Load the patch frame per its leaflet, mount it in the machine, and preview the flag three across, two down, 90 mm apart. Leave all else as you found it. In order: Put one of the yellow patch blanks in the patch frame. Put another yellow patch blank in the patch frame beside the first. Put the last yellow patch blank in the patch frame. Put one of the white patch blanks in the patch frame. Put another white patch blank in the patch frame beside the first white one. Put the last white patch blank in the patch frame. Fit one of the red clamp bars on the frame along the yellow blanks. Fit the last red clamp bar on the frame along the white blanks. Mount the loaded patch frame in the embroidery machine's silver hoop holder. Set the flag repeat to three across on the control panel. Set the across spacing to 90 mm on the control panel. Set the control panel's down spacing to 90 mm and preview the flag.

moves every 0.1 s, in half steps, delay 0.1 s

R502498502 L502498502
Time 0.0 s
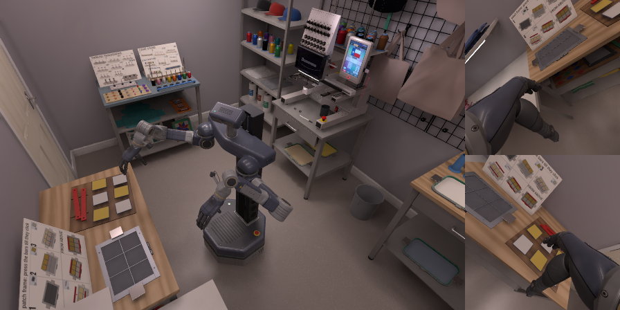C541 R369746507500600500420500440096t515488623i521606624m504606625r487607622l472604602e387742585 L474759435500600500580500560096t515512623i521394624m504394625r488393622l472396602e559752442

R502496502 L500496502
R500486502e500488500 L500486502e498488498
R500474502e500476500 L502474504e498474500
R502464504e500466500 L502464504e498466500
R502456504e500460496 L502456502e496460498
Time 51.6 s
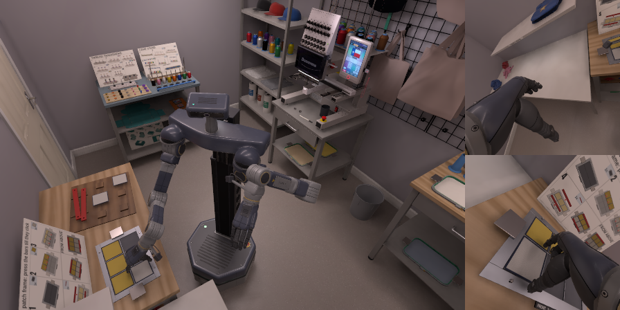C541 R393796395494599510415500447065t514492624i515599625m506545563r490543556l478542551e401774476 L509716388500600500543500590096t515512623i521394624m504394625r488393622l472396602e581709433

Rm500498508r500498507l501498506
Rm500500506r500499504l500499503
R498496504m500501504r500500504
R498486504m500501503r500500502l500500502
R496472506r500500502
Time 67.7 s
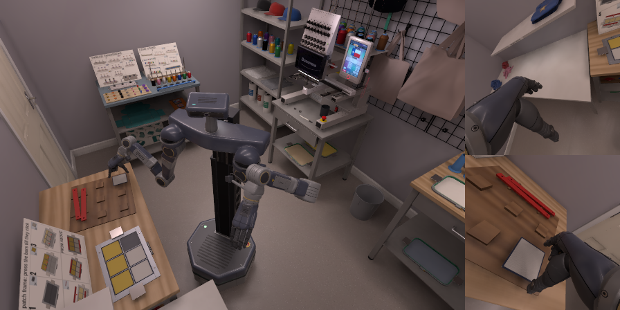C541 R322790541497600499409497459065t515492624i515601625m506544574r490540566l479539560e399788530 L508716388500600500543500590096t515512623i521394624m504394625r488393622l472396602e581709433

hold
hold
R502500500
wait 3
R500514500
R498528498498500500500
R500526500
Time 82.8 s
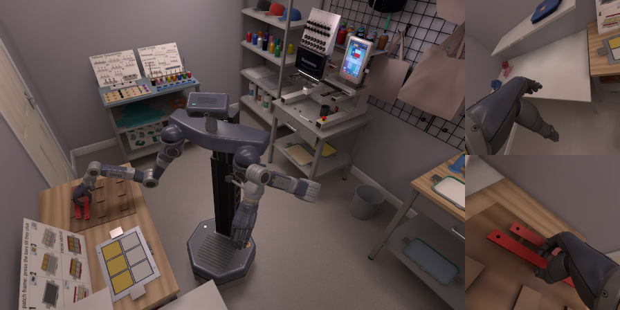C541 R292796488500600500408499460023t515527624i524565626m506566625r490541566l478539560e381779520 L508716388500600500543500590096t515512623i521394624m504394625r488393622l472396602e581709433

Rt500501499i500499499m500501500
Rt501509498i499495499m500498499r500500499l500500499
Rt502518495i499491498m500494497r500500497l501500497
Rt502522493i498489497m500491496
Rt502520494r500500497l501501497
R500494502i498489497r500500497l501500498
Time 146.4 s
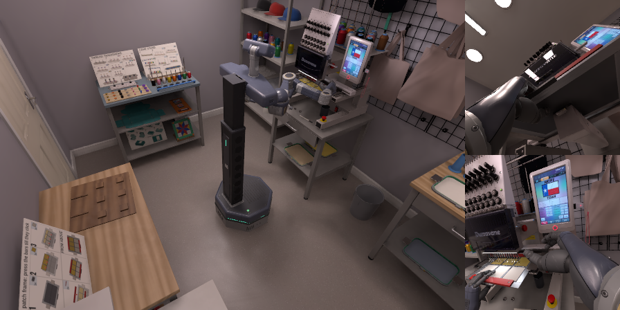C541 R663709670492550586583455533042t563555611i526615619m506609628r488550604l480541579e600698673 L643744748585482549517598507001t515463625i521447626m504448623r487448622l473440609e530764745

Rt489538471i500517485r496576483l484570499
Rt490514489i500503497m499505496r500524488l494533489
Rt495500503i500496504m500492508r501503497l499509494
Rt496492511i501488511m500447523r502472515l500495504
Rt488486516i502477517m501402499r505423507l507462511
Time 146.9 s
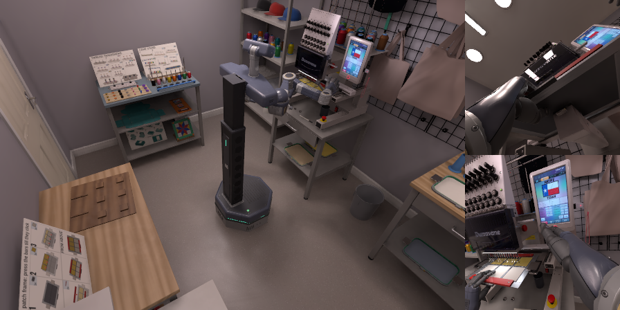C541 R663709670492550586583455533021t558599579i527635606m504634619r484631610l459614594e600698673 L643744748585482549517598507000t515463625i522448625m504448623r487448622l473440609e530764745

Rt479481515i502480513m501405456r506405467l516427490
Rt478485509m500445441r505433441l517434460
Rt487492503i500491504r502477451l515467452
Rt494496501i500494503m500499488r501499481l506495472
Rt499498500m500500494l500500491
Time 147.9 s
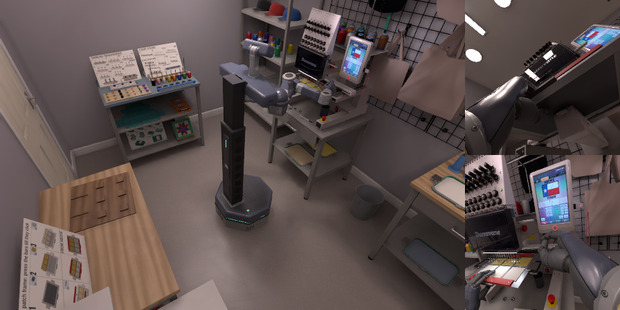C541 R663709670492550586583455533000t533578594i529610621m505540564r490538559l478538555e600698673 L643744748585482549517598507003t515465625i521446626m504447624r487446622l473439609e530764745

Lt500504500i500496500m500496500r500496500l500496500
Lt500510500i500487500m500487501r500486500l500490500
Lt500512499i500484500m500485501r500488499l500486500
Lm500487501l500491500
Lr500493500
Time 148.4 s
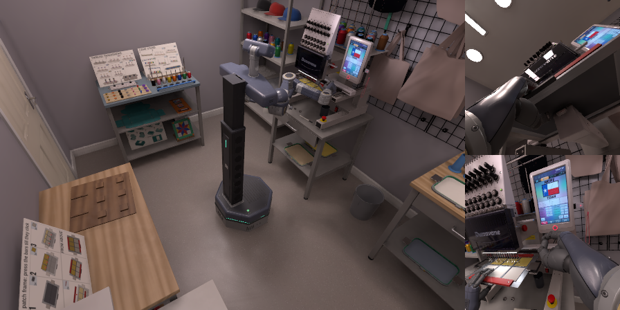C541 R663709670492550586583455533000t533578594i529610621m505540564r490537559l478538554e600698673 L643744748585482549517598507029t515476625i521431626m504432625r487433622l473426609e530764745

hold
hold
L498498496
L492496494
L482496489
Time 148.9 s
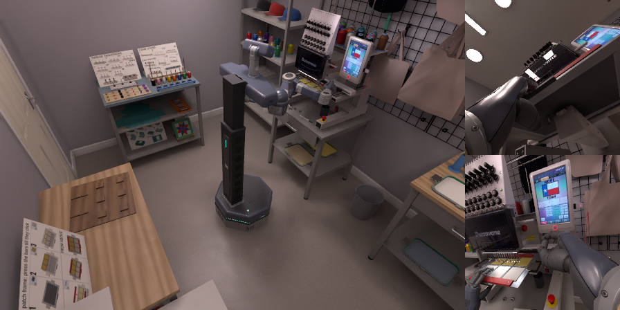C541 R663709670492550586583455533000t533578594i529610621m505540564r490537559l478538554e600698673 L642744747585482549517598507036t515479624i521428626m504428625r487427622l473425609e530765745

R504496498498504494500 L467496482e476502499
R510492498495508488500 L455496474e464504498
R518488499493512484500 L445496467e454510494
R524484499491516480500 L438498465e448510490
R526484501487518475500 L436502463e448506492
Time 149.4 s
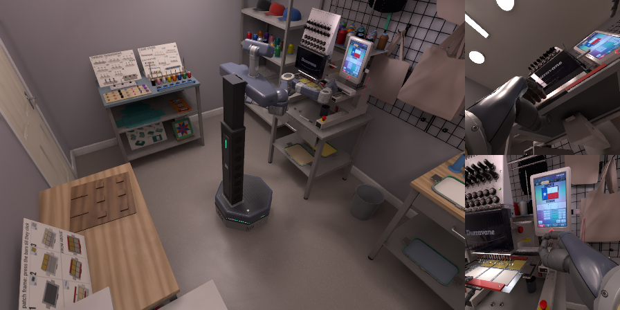C541 R668707670506555583580447529000t533578594i529610621m505540564r490537559l478538554e597700675 L630744740585482549517598507036t515479624i521428626m504428625r487427622l473425609e518767743

R528484501487518473500 L438504463e452502494
R530484501487520471500 L438510463e456498494
R532484501487520471500 L440516465e460494496
R530486501487520473500 L443518467e468494499
R530484501489520473500 L451518472e474494501
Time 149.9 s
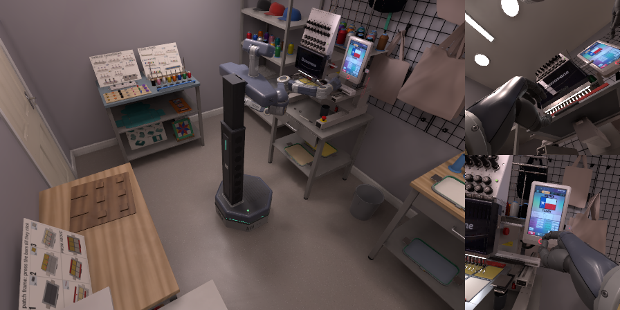C541 R677704670532560573570433524000t533578594i529610621m505540564r490537559l478538554e592705677 L614746732585482549517598507036t515479624i521428626m504428625r487427622l473425609e508766742

R530484501489518471500 L463512476e482494501
R530486501487520471500 L475508485
R530486501487520473500 L486504491
R530484501487520473500
R534486504487520471500
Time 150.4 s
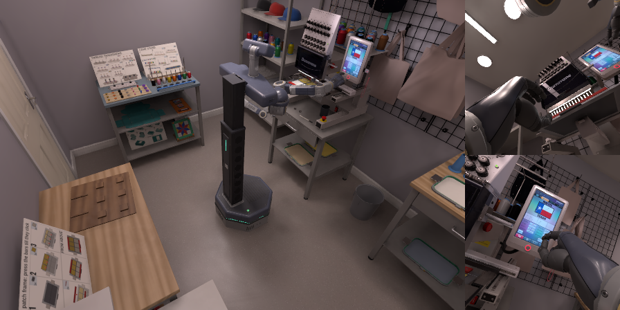C541 R687699671560556557555419522000t533578594i529610621m505540564r490537559l478538554e587714678 L607749728585482549517598507036t515479624i521428626m504428625r487427622l473425609e503765742

R540488506489518473500e494538498
R547492512493514480500e508524494
R551494518495510486500
R543496518
R531498513498502498500
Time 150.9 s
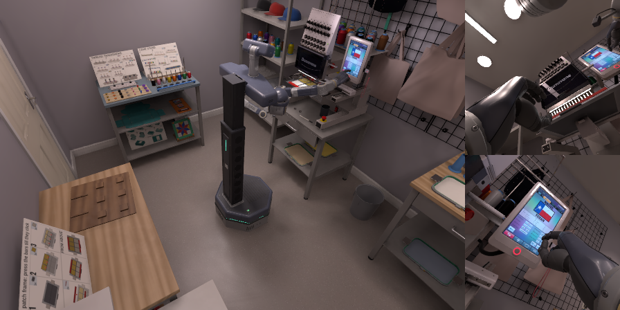C541 R701697675576547544541412523000t533578594i529610621m505540564r490537559l478538554e590723676 L607749728585482549517598507036t515479624i521428626m504428625r487427622l473425609e503765742

R518496509
R508498502
hold
hold
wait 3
R500498496
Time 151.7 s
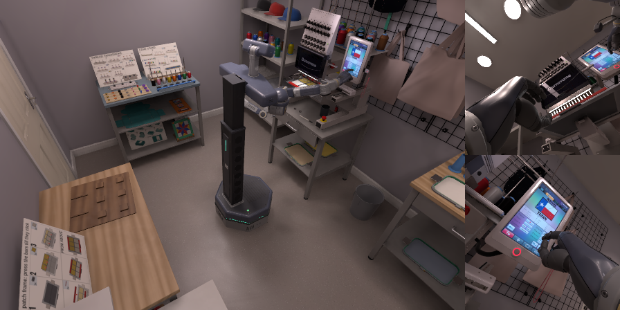C541 R704697676577547543541412523000t533578594i529610621m505540564r490537559l478538554e591723676 L607749728585482549517598507036t515479624i521428626m504428625r487427622l473425609e503765742

hold
R498498496
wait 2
R512500507
R523500515e516492497
R529500517502500500500e516492497
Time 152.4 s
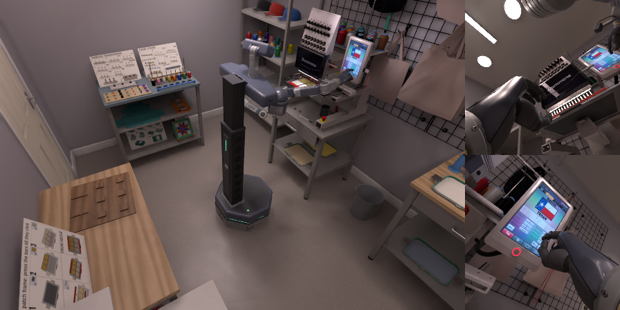C541 R706697678577547543541412524000t533578594i529610621m505540564r490537559l478538554e593722675 L607749728585482549517598507036t515479624i521428626m504428625r487427622l473425609e503765742

R524498511e514496497
R502498498e504502498
R482500489e492504502
R484500489e494500502
hold
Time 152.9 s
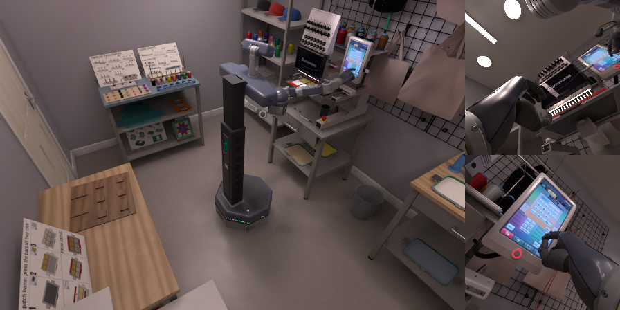C541 R708697679577547544541412523000t533578594i529610621m505540564r490537559l478538554e594722675 L607749728585482549517598507036t515479624i521428626m504428625r487427622l473425609e503765742

hold
hold
R494464508
R487428517e492448510
R483414519e490432510
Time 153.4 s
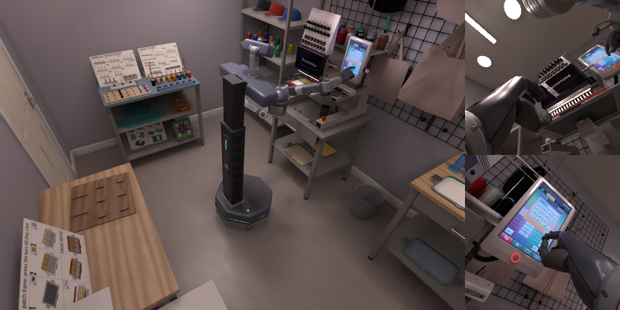C541 R707689681577547544541412523000t533578594i529610621m505540564r490537559l478538554e592717676 L607749728585482549517598507036t515479624i521428626m504428625r487427622l473425609e503765742

R483418517e490438508
R487430515e494452502
R493446512e496462500
R508472510e504480498
R518490509e512494497
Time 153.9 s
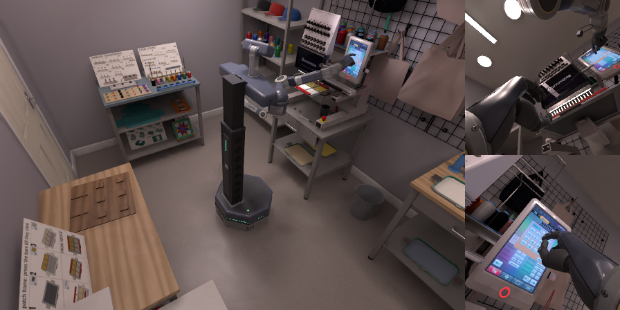C541 R704673685577547544541412523000t533578594i529610621m505540564r490537559l478538554e590705677 L607749728585482549517598507036t515479624i521428626m504428625r487427622l473425609e503765742

R504500498e506498498
R485506487
R487528485
R497548484
R505550484
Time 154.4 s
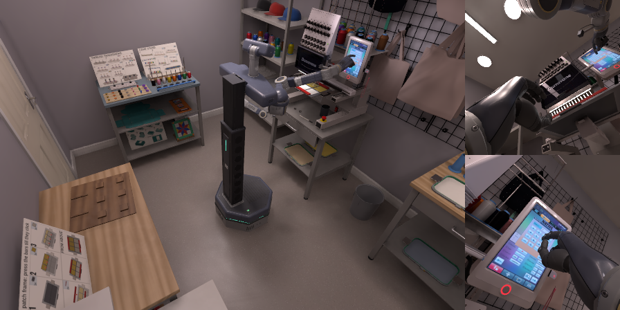C541 R704679684577547544541412523000t533578594i529610621m505540564r490537559l478538554e590709677 L607749728585482549517598507036t515479624i521428626m504428625r487427622l473425609e503765742

R509540488e504530498
R514522499e510512496
R518506505e514500497
R502500498
R485502487
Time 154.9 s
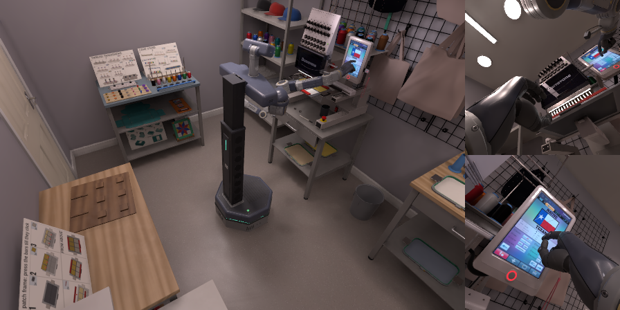C541 R707684684577547544541412523000t533578594i529610621m505540564r490537559l478538554e592713677 L607749728585482549517598507036t515479624i521428626m504428625r487427622l473425609e503765742

R495528472
R512554459
R520558459e527538487
R520546467
R521522489
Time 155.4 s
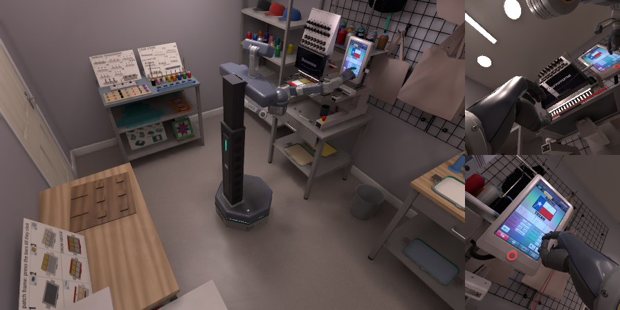C541 R710696675577547544541412523000t533578594i529610621m505540564r490537559l478538554e596721674 L607749728585482549517598507036t515479624i521428626m504428625r487427622l473425609e503765742

R520504505
R500498500
R480496493
R478476507
R477450523e477462513
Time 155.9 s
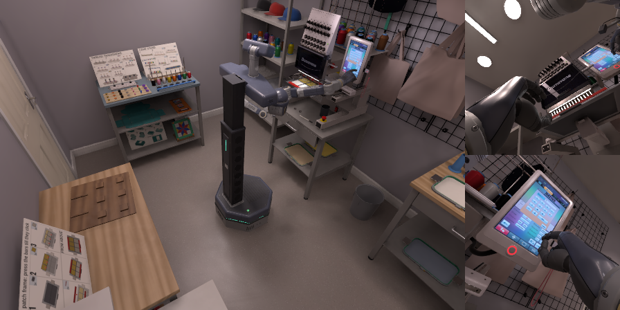C541 R710696676577547543541412523000t533578594i529610621m505540564r490537559l478538554e597722674 L607749728585482549517598507036t515479624i521428626m504428625r487427622l473425609e503765742

R474438533e473450515
R474434535e471452513
R476436535e476454509
R478440533e478458507 Le504500500
R483452525e482464503
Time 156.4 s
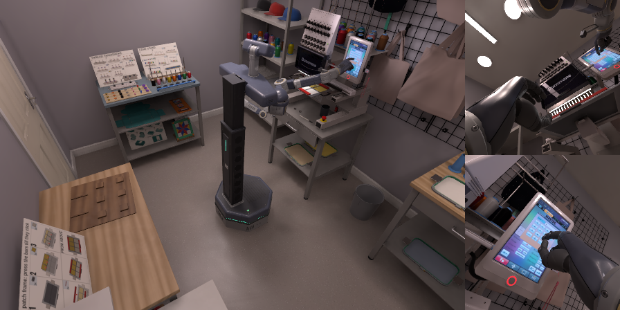C541 R703679686577547544541412523000t533578594i529610621m505540564r490537559l478538554e590710677 L607749728585482549517598507036t515479624i521428626m504428625r487427622l473425609e503765742

R489462520e488472501
R503478516e504484498
R516494511e516498497
R504502498e508502498
R485500487e492502502
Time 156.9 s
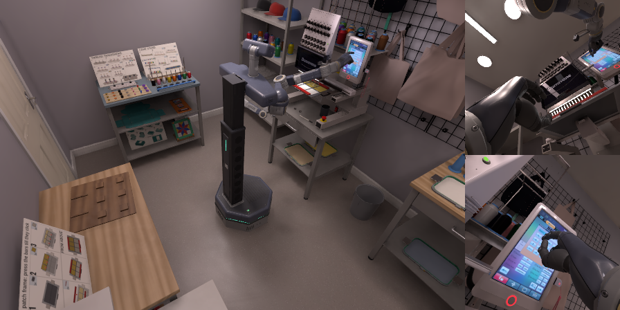C541 R704673691577547544541412523000t533578594i529609621m505540564r490537559l478538554e588704678 L607749728585482549517598507036t515479624i521428626m504428625r487427622l473425609e503765743

R484500489e492502502
Re498498500
hold
hold
hold
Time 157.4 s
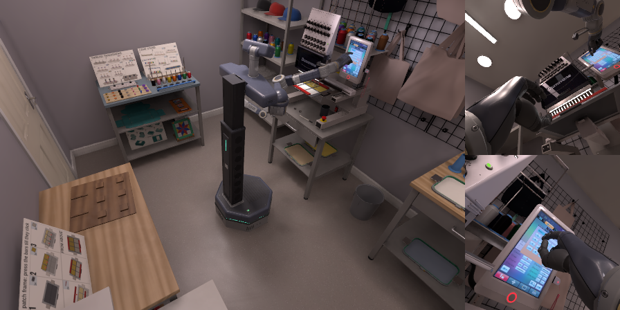C541 R701673690577547544541412523000t533578594i529610621m505540564r490537559l478538554e586704678 L607749728585482549517598507036t515479624i521428626m504428625r487427622l473425609e503765743

hold
R498498494
hold
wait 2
R509526480
R518552465
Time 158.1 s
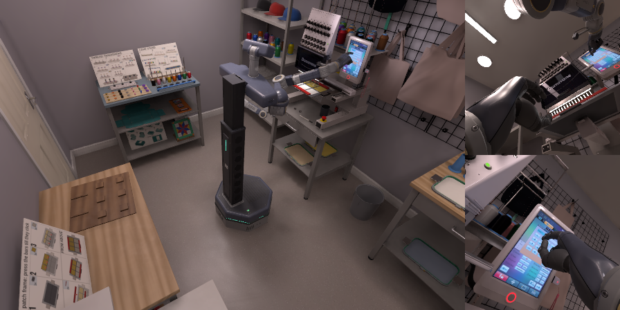C541 R701673689577547544541412523000t533578594i529610621m505540564r490537559l478538554e587706678 L607749728585482549517598507036t515479624i521428626m504428625r487427622l473425609e503765743

R520554463
R515540471e518528495
R518522491e516510495
R518504505
R500500500
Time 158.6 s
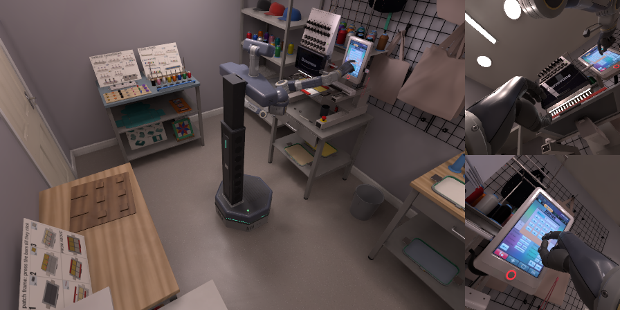C541 R707684683577547544541412523000t533578594i529610621m505540564r490537559l478538554e593713676 L607749728585482549517598507036t515479624i521428626m504428625r487427622l473425609e503764742

R485504487
R491536480
R503566476e504548494
R511568476e510550490
R511552482e510540490
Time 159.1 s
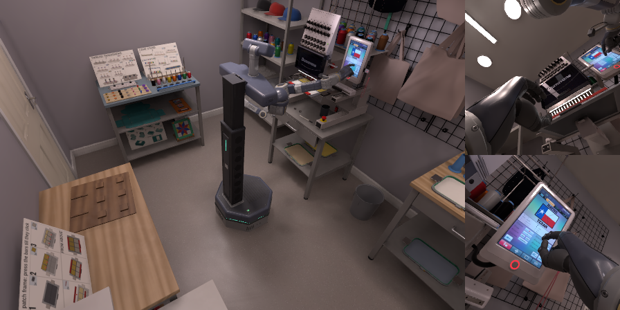C541 R706692681577547543541412523000t533578594i529610621m505540564r490537559l478538554e592719676 L607749728585482549517598507036t515479624i521428626m504428625r487427622l473425609e503765743

R516530495e512518493
R518508505
R500498500
R482494491
R480470501
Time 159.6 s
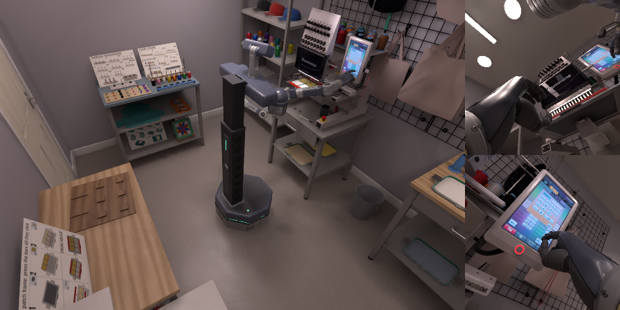C541 R709699679577547544541412523000t533578594i529610621m505540564r490537559l478538554e593724675 L607749728585482549517598507036t515479624i521428626m504428625r487427622l473425609e503765743

R481444513
R483432519e487448511
R485434519e488444509
R487442515e492454506
R493456512e498468502
